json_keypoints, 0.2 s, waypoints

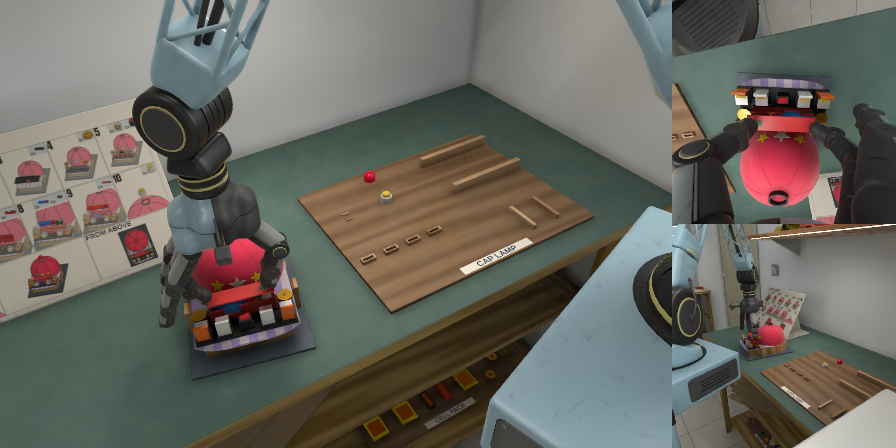R 571 234 114, 0 -1 -100, 51 86 -1, 70, tips 0 -48 174, 30 98 175, 0 45 177, -30 95 176. Camera 77 481 656, 56 -52 -64, -71 -70 -6
{"arm": {"points": [571.5, 235.3, 234.5, 548.1, 195.3, 115.1, 594.1, 272.4, 113.9], "thumb": [0.0, -48.1, 174.4], "index": [30.3, 98.3, 175.2], "middle": [0.0, 45.1, 177.2], "ring": [-30.3, 94.9, 175.9]}}

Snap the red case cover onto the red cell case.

{"arm": {"points": [574.5, 235.7, 232.3, 552.9, 201.9, 113.2, 591.2, 266.2, 111.5], "thumb": [0.0, -40.2, 173.1], "index": [30.3, 97.9, 175.4], "middle": [0.0, 32.7, 175.6], "ring": [-30.3, 94.5, 176.0]}}
